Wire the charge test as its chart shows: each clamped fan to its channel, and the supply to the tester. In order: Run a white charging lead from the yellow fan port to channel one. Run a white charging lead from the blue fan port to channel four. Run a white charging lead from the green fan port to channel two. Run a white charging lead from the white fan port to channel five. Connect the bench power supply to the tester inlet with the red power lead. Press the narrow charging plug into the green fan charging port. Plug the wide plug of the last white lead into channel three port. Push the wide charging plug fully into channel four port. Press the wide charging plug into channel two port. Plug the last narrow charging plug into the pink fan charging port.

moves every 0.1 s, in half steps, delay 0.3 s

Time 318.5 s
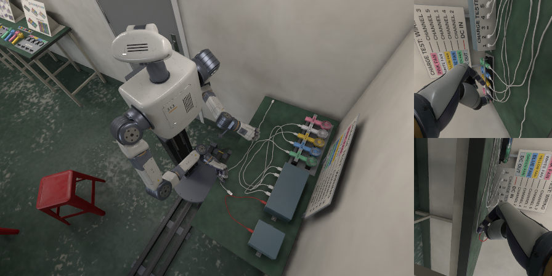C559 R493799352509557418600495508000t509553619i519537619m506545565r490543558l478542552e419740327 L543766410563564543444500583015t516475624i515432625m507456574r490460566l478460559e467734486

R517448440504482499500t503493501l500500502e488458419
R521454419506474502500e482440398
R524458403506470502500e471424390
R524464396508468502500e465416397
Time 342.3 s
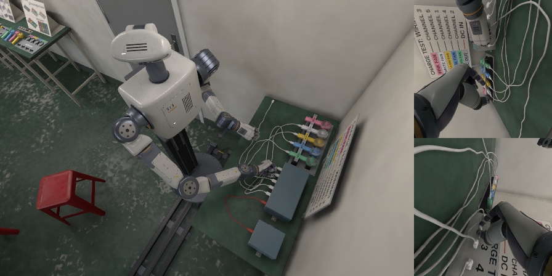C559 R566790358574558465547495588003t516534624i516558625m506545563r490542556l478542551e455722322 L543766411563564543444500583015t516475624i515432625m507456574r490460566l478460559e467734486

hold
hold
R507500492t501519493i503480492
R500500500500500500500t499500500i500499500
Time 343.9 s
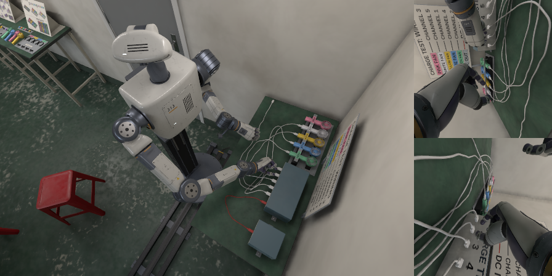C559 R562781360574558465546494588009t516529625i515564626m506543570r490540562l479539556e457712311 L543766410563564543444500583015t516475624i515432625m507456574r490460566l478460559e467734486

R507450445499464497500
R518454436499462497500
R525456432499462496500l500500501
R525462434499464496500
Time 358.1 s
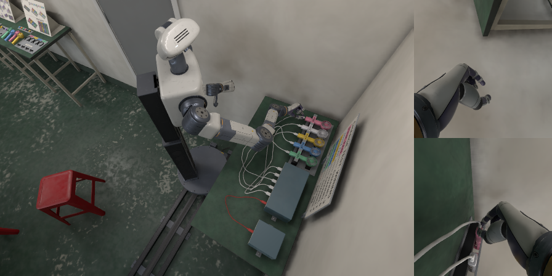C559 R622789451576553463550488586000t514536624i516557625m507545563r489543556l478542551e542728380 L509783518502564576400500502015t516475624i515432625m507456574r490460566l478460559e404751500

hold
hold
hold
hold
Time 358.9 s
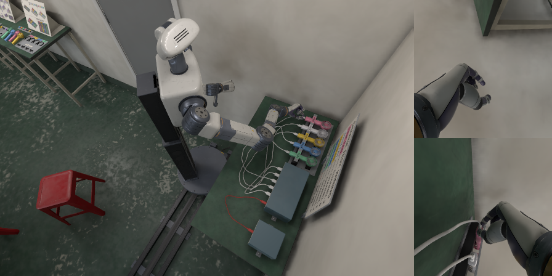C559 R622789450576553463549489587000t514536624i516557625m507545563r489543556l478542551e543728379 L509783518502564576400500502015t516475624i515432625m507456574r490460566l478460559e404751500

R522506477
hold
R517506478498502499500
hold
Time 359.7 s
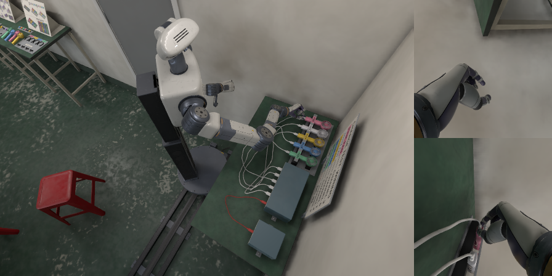C559 R623789450577553464548491587000t514536624i516557626m507545563r489543556l478542551e543727379 L509783518502565576400500502015t516475624i515432625m507456574r490460566l478460559e404751500

Rt500497500i500503500
Rt500496500i499505500
R500498500t500484500i499516499m500499505r500498503l501498502
R497486503t500482500i499520499m500499504r500499503l500499503
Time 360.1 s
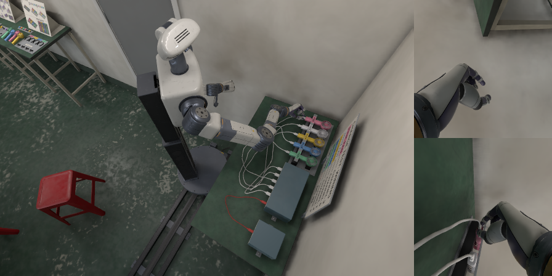C559 R623789450576553464548491587003t514534624i516559626m507545563r489543556l478542551e543727379 L510783518502564576400500502015t516475624i515432625m507456574r490460566l478460559e404751500

R492472506t501486500i500514500m500499508r500498507l501498506
R477458512t501494500i500505500m500500506
R462450522m500500506r500500504l500500503
R444444533r500500502l500500502e511486493
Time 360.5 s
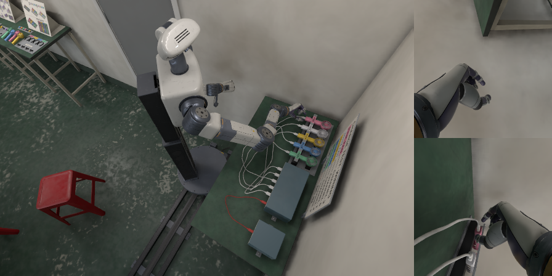C559 R623788450577553464548491587026t514519624i515576625m507544567r490542559l478540554e543727379 L510783518502564576400500502015t516475624i515432625m507456574r490460566l478460559e404751500

R427442540r500500502e509486499
R418436535e507488498
R418428529l501500501e507488498
R428426517e508486496
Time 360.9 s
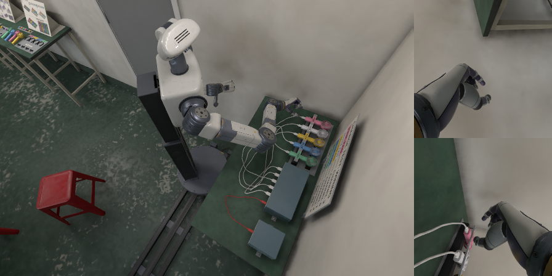C559 R614777455577553464548490587030t515515624i515578625m507543574r490541564l478539558e545724376 L509783518502564576400500502015t516475624i515432625m507456574r490460566l478460559e404751500

R434430511e507488498
R444446505e506490500
R455462505
R477490499
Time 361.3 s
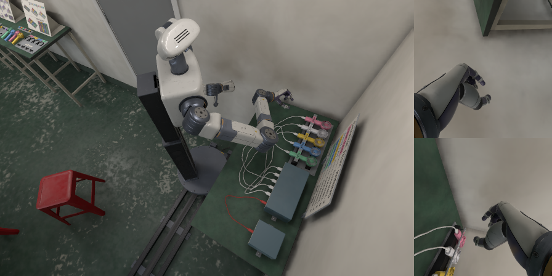C559 R598763460577553464548490587030t515515624i515578625m507543574r490541566l479539559e546722375 L509783518502564576400500502015t516475624i515432625m507456574r490460566l478460559e404751500

R497512497
R506518495
R503510499
hold
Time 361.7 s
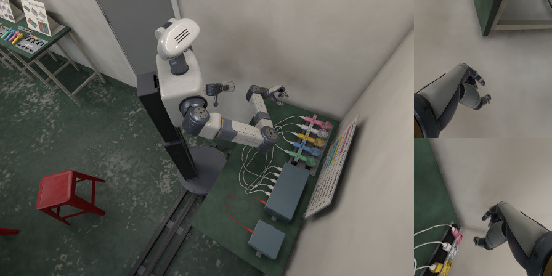C559 R591758460577553464548491587030t515515624i515578625m507543574r490541566l479539559e547721375 L509783518502564576400500502015t516475624i515432625m507456574r490460566l478460559e404751500

L500500500
R500500500
hold
hold
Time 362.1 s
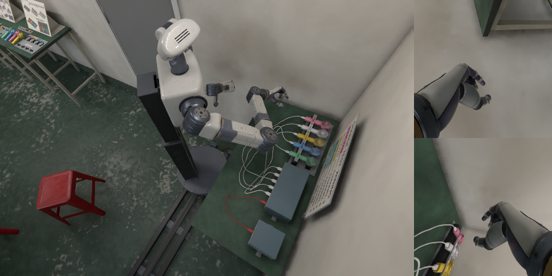C559 R591759460576553463548491587030t515515624i515578625m507543574r490541566l479539559e546722374 L509783518502564576400500502015t516475624i515432625m507456574r490460566l478460559e404751500

hold
hold
hold
hold
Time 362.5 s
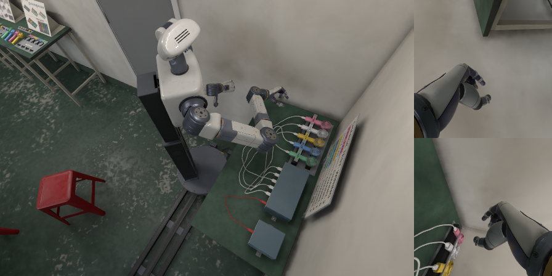C559 R591759460576553464548491587030t515515624i515578625m507543574r490541566l479539559e546722374 L510783518502564576400500502015t516475624i515432625m507456574r490460566l478460559e404751500

hold
hold
hold
hold
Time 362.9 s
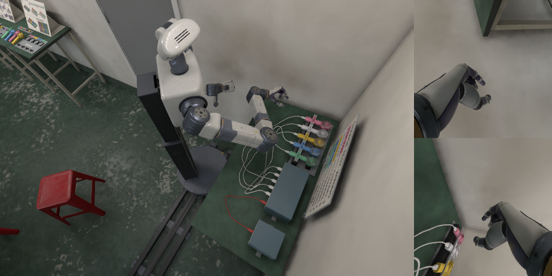C559 R591759460576553464548491587030t515515624i515578625m507543574r490541566l479539559e546722374 L510783518502564576400500502015t516475624i515432625m507456574r490460566l478460559e404751500

done
